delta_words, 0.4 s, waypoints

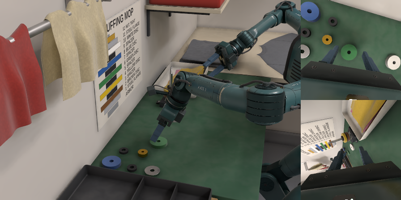R 230 587 1451, -76 46 -45, 40 89 24, 50. L 18 652 1083, -41 90 14, 31 -1 95, 74. Base. Camera 700, -1 44 90, 100 1 0

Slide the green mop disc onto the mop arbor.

R right 0 L left 1 down 4 near 1 tipaway 0 B500500500
